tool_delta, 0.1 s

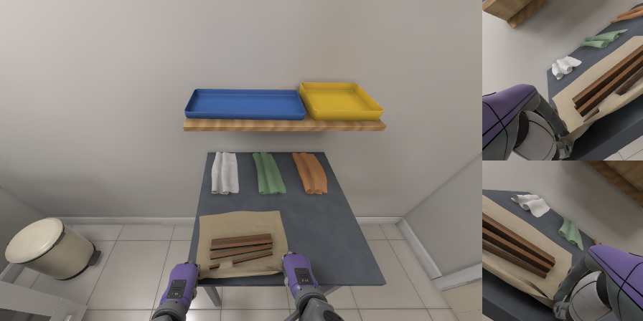R 131 605 157, 0 97 23, -1 -23 97, 0, tips 15 44 122, 20 57 125, 4 58 124, -13 54 122. L -129 602 135, 0 97 26, 0 26 -97, 0, tips 16 -44 122, 20 -57 125, 4 -55 124, -13 -52 122. Base. Head 0 45. Camera 631, 0 70 71, 100 0 0

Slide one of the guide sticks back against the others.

R500494500499500500501t501507497i500492497m500499500r500501500 L500506502500500500500t501492497i500507498m500501499r500500500 B500500500
